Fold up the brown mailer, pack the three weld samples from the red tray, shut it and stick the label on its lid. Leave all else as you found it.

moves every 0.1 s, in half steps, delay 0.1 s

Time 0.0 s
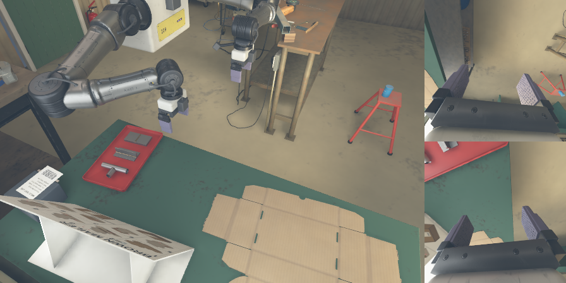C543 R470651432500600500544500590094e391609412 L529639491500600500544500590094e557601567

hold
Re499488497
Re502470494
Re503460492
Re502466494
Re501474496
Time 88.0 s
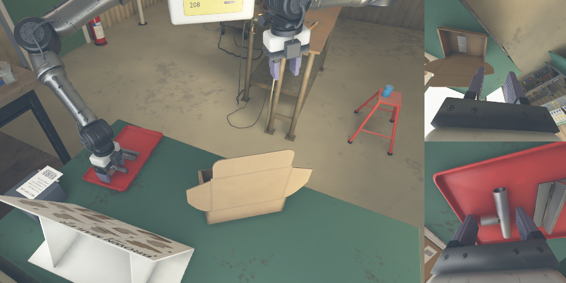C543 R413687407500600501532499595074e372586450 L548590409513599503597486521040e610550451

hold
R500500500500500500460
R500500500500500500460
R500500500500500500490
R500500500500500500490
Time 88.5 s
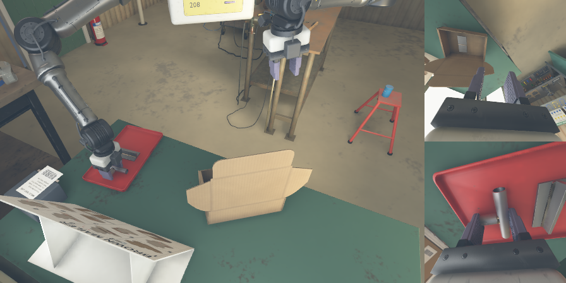C543 R413687407500600501532499595050e372586450 L548590409513599503597486521040e610550451

R500500500500500500490
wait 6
R497500501
hold
hold
hold
R500456500500504500500e485472505
R502410501500506500500e470448516
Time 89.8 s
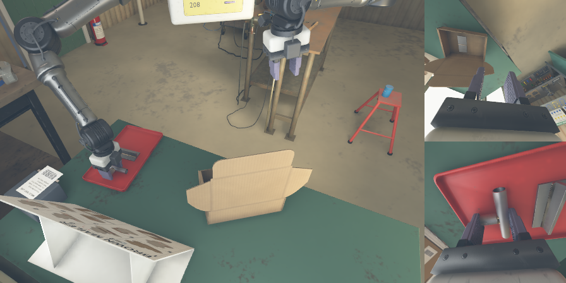C543 R413687407500600501532499595049e372586450 L548590409513599503597486521040e610550451

R503386497500510500500
R515392495500516500500
R545416491500522500500
R577444482500524500500
R600472479500524500500
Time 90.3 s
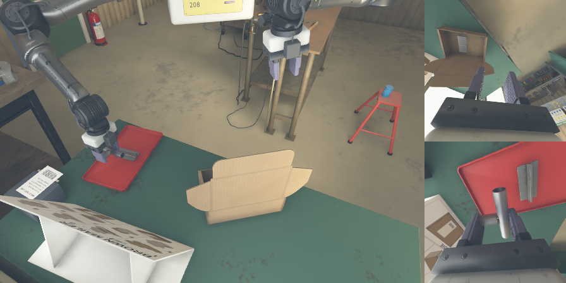C543 R417663406500600500543500590049e366575454 L548590409513599503597486521040e610550451

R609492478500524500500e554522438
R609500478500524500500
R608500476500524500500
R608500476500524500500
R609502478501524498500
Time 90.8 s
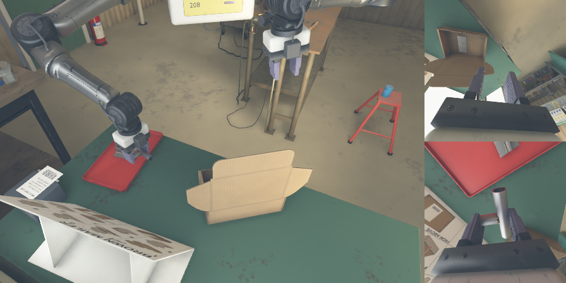C543 R444659401499600500562500578049e380581439 L548590409514599503597486521040e610550451

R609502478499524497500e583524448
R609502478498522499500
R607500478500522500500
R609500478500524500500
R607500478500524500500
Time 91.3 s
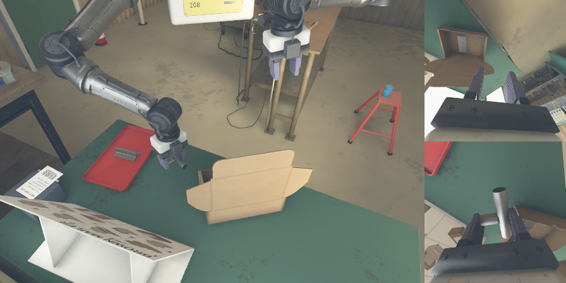C543 R473660395500600500577500563049e402588426 L548590409514599503597486521040e610550451

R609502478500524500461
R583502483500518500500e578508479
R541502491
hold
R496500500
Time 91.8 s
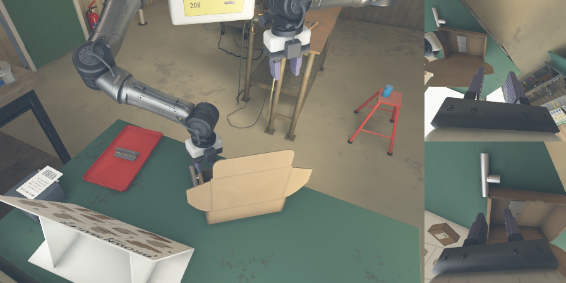C543 R496660391500600501587500549030e423591420 L548590409514599503597486521040e610550451

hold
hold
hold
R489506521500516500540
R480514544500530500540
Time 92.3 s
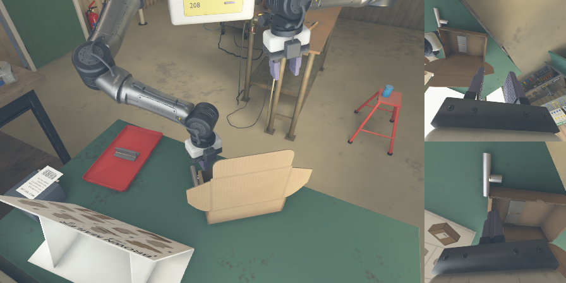C543 R496660391500600501587500549000e423591420 L548590409513599503597486521040e610550451

R472526556500536500540
R474538552500534500540
R483564536500526500540
R492582520500514500540
R496560509500504500540
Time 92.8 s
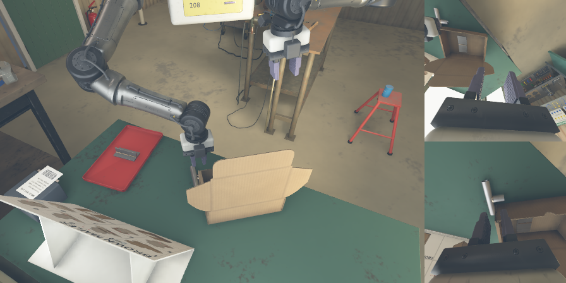C543 R490669402500600500597500524027e416598425 L548590409513599503597486521040e610550451

R499522502498500499538
hold
R500498500500500500500
hold
hold
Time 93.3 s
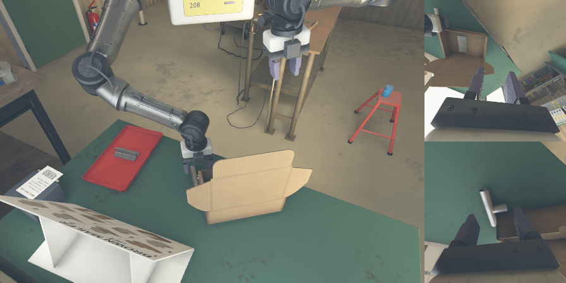C543 R489677403500600500598500522072e417602427 L548590409513599503597486521040e610550451

R500534500e510510502
R499566502e520524508
R498562504
R500534500
R499512497
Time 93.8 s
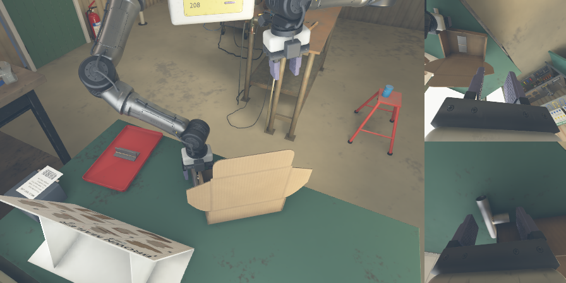C543 R489686404500600500598500522074e420606429 L548590409514599503597486521040e610550451

hold
hold
R500500500500500500460
R500500500500500500460
R500500500500500500460
hold
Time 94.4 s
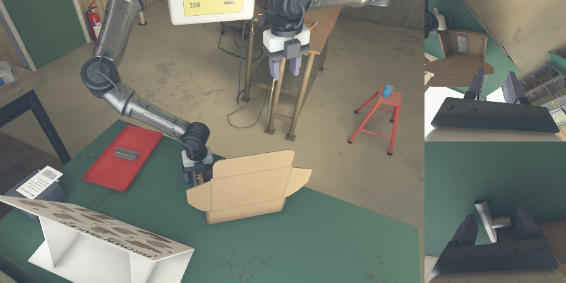C543 R489688403500600500598500522072e420606429 L548590409513599503597486521040e610550451

R500500500500500500460
R500500500500500500460
R500500500500500500460
R500500500500500500490
R498500499500500500490
R498500499500500500490
R500500500
hold
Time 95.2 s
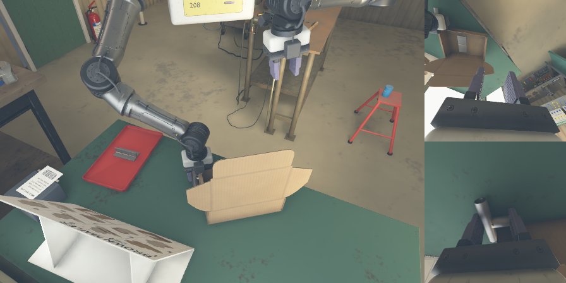C543 R489688403500600500598500522049e420606429 L548590409513599503597486521040e610550451

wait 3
R496458498
R492414499
R492390494
R502396494e478450480
R533418488e515460474
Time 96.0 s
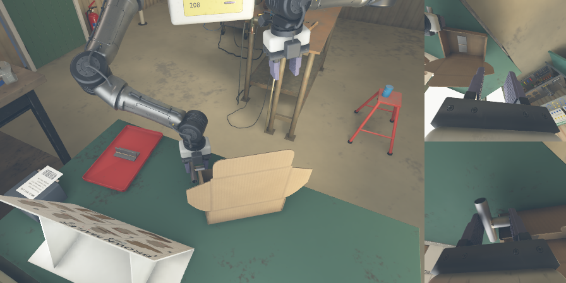C543 R488674403500600499598500522049e415600427 L548590409513599503597486521040e610550451

R565444475e554476470
R588472465
R597490460
R599500459
R599500459
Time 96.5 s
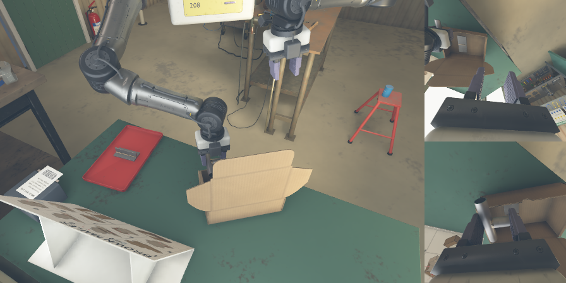C543 R505661396500600500598500522049e429595421 L548590409514599503597486521040e610550451

R598500457
R595504459
R581526467
R561546473
R532538485
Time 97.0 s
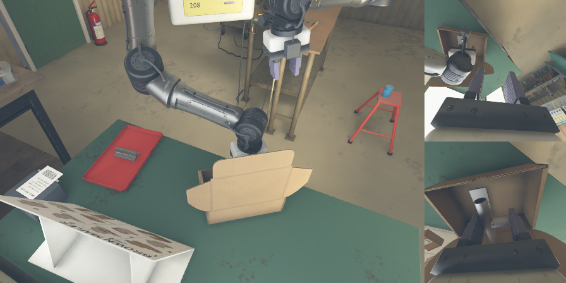C543 R530663386500600500598500522049e459596422 L548590408514599503597486521040e610550451

hold
R497502497
hold
R502506501
R502534501
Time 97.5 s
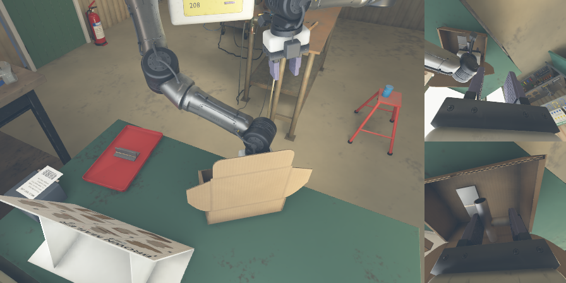C543 R534668385500600500598500522049e466598424 L548590409513599503597486521040e610550451

R500564500
R499580502500502500500
R500576500
R499556497
R500532500500500500512
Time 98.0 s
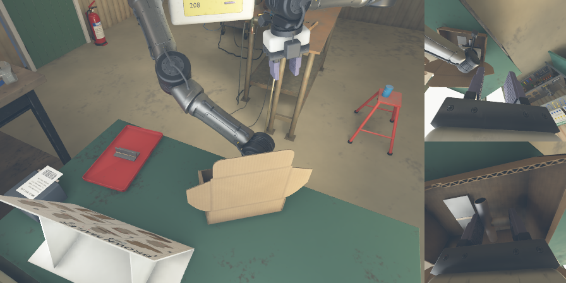C543 R534683385500600500598500521049e475604431 L548590409514599503597486521040e610550451

R500512500
hold
hold
hold
hold
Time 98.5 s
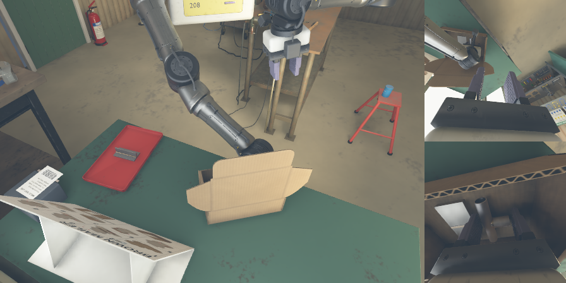C543 R534687385500600500598500521061e480605434 L548590409513599503597486521040e610550451

hold
hold
R502456496e462480471
R500410496e431462447
R492386492500498500500e422452443
R485394500500496500474
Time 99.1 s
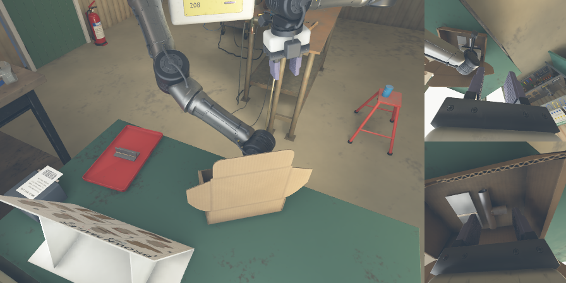C543 R534675384500600500598500521061e473601429 L548590408513599503597486521040e610550451

R456428518500488500500
R420462531500478500500
R394488540502474501500
R393498544502472501500e377494494
R397502544500472500500
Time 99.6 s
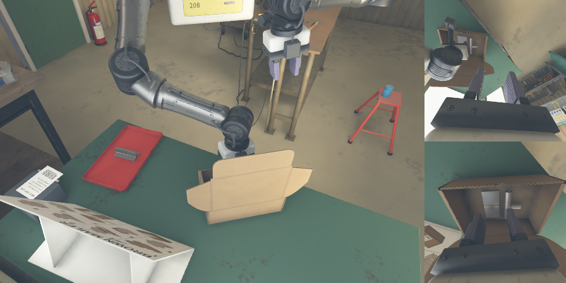C543 R516662390500600500593500536038e446595420 L548590409513599503597486521040e610550451

R397500544500472500500
R395500545502472501500
R395502545502472501500
R397502544502474501500e398480527
R395500543500474500500
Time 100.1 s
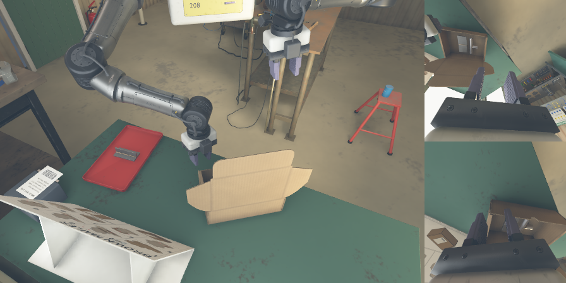C543 R489662401500600500581500558035e417593423 L548590409513599503597486521040e610550451

R396500541500472500500
R397502544502472501500
R397500544502472501500
R398500542500474500500
R397500544500474500500
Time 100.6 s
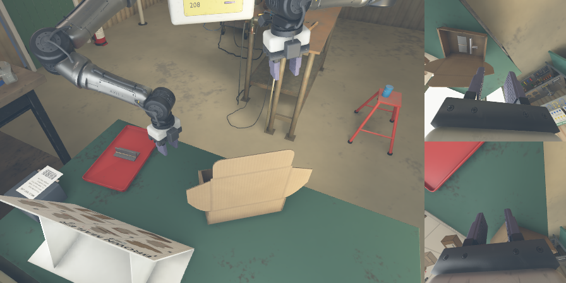C543 R462662412500600500564500577035e391587433 L548590409513599503597486521040e610550451

R397502544502472501500e421464558
R400500543502472501500e427460561
R398500542500474500500
R397504544500474500500
R402516542499474502500
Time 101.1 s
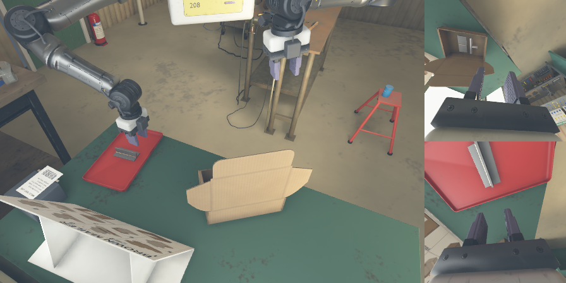C543 R435662423501600500543500590035e370578449 L548590409513599503597486521040e610550451

R424546531499480502500
R453570519500488500500
R478556510500494500500
R493522501
hold
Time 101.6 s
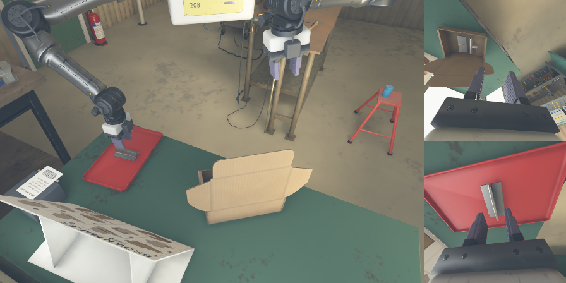C543 R420674429500600500531500595035e363577459 L548590409514599503597486521040e610550451

hold
hold
hold
R500534500500502500500
R501566498500504500500
R502560501
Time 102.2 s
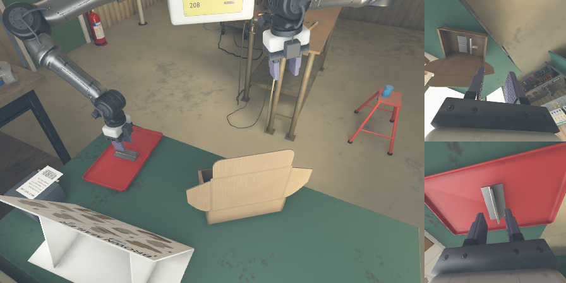C543 R420678429500600500532500595035e364578458 L548590409513599503597486521040e610550451

R500534500
hold
hold
R500500500
R500500500500500500465e503496493
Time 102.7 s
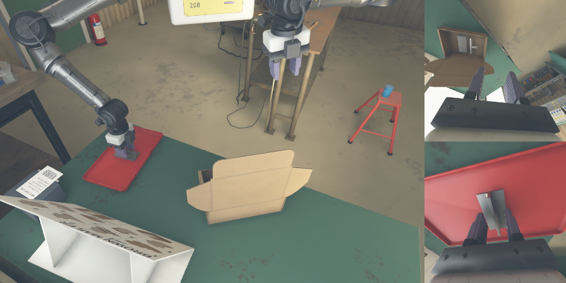C543 R420685429500600500533500595035e367583456 L548590409513599503597486521040e610550451

hold
hold
R500500500
hold
hold
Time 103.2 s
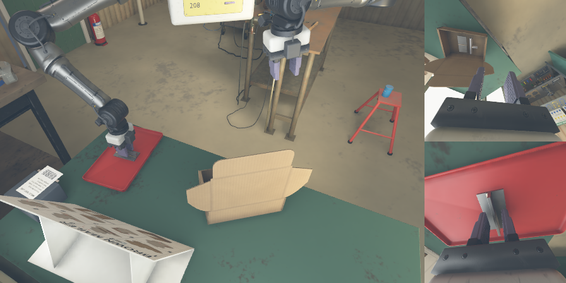C543 R420685429500600500533500595021e367583455 L548590409513599503597486521040e610550451

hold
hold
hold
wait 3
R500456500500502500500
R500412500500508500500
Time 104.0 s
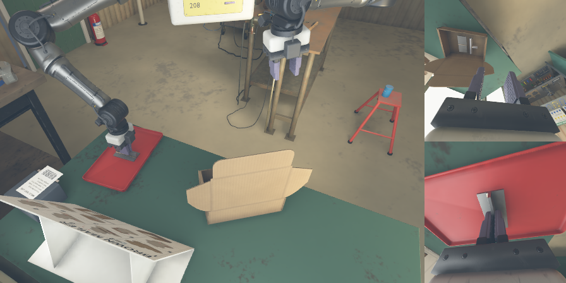C543 R420685429500600500533500595005e367583455 L548590409513599503597486521040e610550451

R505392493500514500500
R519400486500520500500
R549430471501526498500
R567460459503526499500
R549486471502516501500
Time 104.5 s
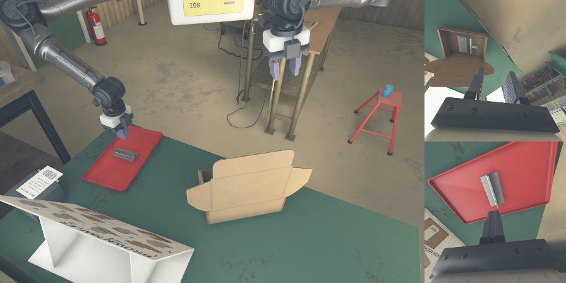C543 R424662426500600499546501589000e362574459 L548590409513599503597486521040e610550451

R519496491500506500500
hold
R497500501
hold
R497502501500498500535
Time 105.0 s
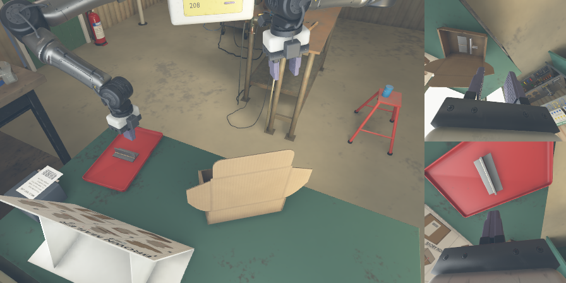C543 R431660422500600500552500585000e366576454 L548590409513599503597486521040e610550451

R480524511500490500500
R461548521500480500500
R452562527500474500500
R452560526500474500500
R467540517500482500500
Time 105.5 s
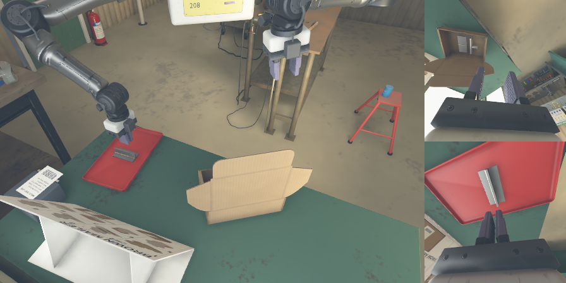C543 R424668426500600500541500591011e364577457 L548590409513599503597486521040e610550451

hold
hold
hold
R500534500500502500500
R498566499500504500500
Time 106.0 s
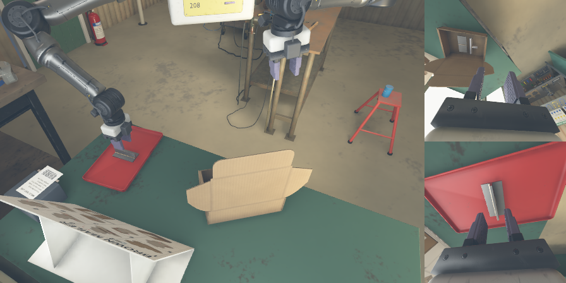C543 R420674428500600500534500594035e363577459 L548590409513599503597486521040e610550451

R500560500
R500534500
R498514499
hold
hold
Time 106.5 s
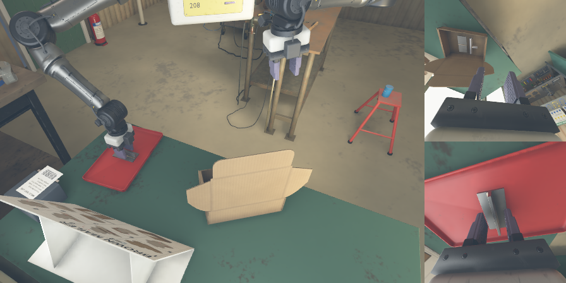C543 R420685428500600500536500593035e367584456 L548590409513599503597486521040e610550451

R500498500500500500465
hold
hold
hold
hold
hold
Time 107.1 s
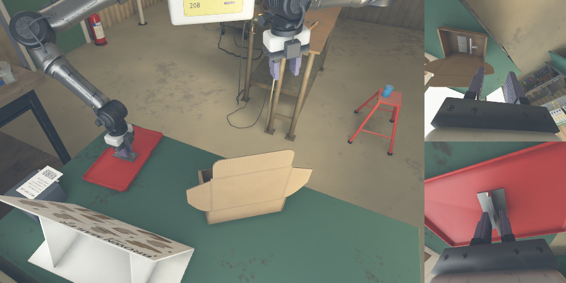C543 R420685428500600500536500593014e366583456 L548590409513599503597486521040e610550451

hold
hold
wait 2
R500456500500502500500
R503412499500506500500
R508392492500514500500
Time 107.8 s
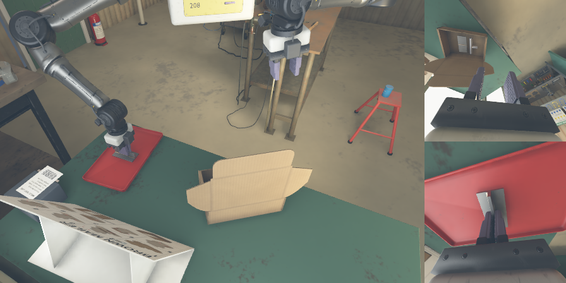C543 R420682428500600500536500593005e365582457 L548590409514599503597486521040e610550451

R519400486500520500500e486460507
R549428471500524500500e510484476
R573458455500528500500e535510447
R590482445500530500500e553526429
R591496443500528500500
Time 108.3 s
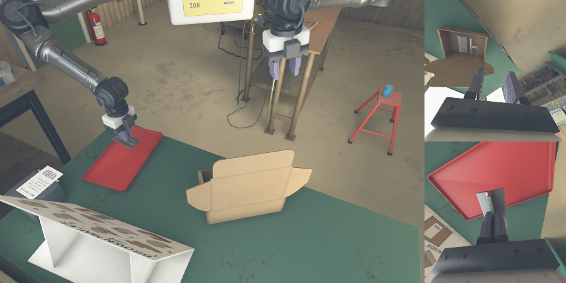C543 R429661422500600500553500585005e365575455 L548590409513599503597486521040e610550451

R591500443500528500500
R592500445500528500500
R593500443498528499500
R590500445498526499500
R590500445500526500500
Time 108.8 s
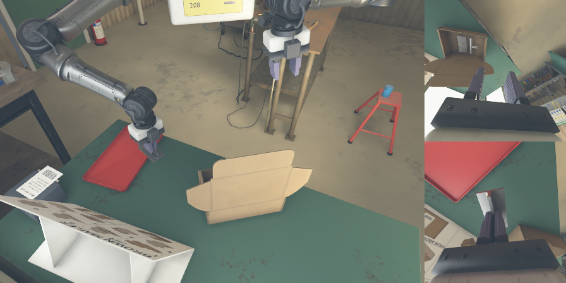C543 R453660408500600500573500568005e384584437 L548590409514599503597486521040e610550451

R591500443500528500500e587518447
R591500443500528500500e589514453
R591498443498528499500e589512459
R590500445498528499500
R591500443498528499500
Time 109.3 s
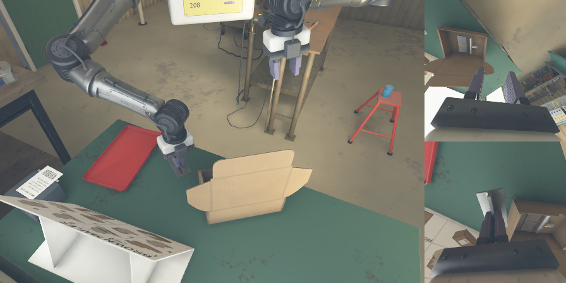C543 R478661393500600500588500548005e407589425 L548590409514599503597486521040e610550451

R591498443500526500500
R588502446500526500500
R575524455498522499500
R556546465498516499500
R529538482500510500500
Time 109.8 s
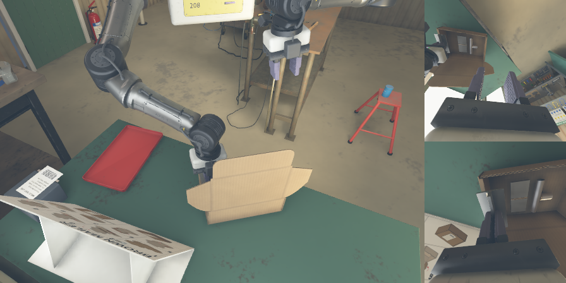C543 R501663379500600500597500525005e433593419 L548590408514599503597486521040e610550451

R509514493
R497500497
hold
hold
hold
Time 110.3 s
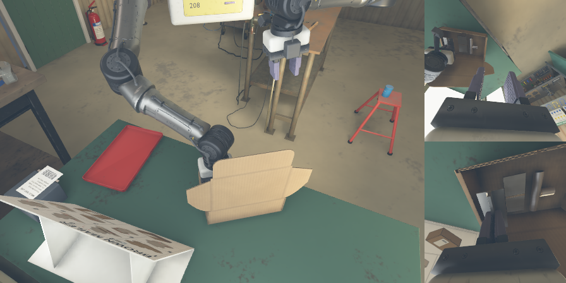C543 R505668377500600500598500521005e440596420 L548590409513599503597486521040e610550451

R500528500
R500556500
R501572503e531530515
R500566500e531526515
R499548497e525520513
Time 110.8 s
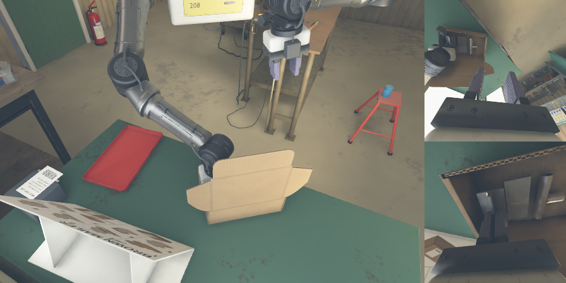C543 R505678377500600501598500521005e444600422 L548590409514599503597486521040e610550451

R500530500498500499511e515512506
R500512500e506506502
R498504499500500500500
hold
R500500500
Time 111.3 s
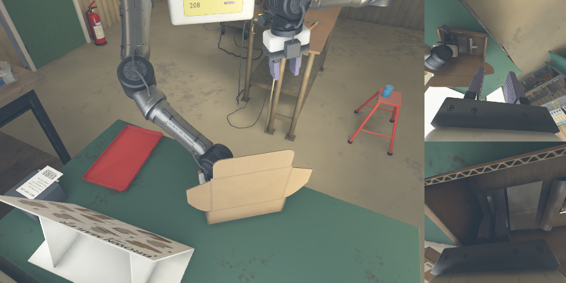C543 R505685377500600500598500521012e448604424 L548590409513599503597486521040e610550451

hold
hold
hold
R500454500 L484530476492500503460
R501408503500500500485 L467560454485500505500
R494386504500500496500 L457576443481502505500
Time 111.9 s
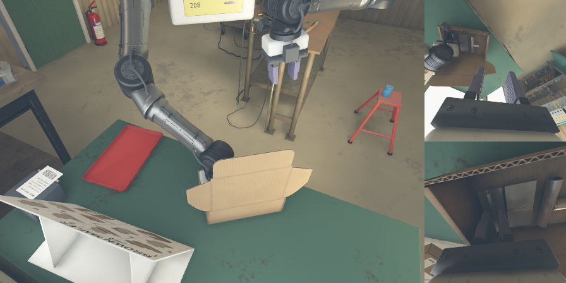C543 R505679377500600500598500521016e446602423 L546595406512599500597488521040e610551451

R489394517502500490500e431452478 L459576442481502505500
R472420525507500479500 L460576444480502507500
R450444522509500469500 L459574442478502506500
R424456501509500463500 L460564435478502506500
R414456477507500462500 L464544431482500506500e456522481
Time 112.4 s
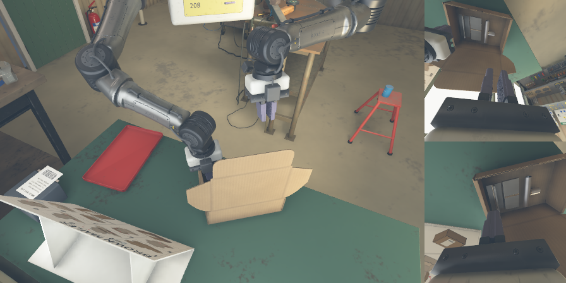C543 R498657381517598504596482521000e425593420 L536614390508598482598496521008e600563445

R413458455507500464500 L483498428488500504500
R415462443507500468500 L500456426
R419468434507500473500 L514456419
R429472431506500476500 L517480418
R456484455502500486500 L510496446
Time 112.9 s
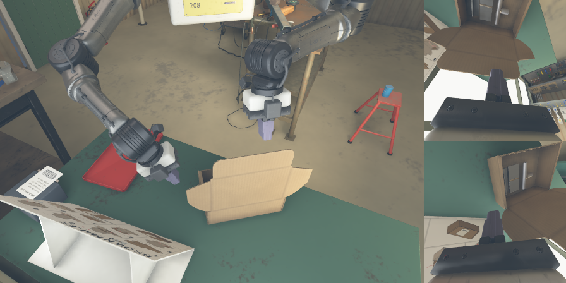C543 R476647367545589510587454519000e406592426 L534611370506597475598500521000e590563441

R485496483500500494500 L504500480
R502502501
hold
hold
hold
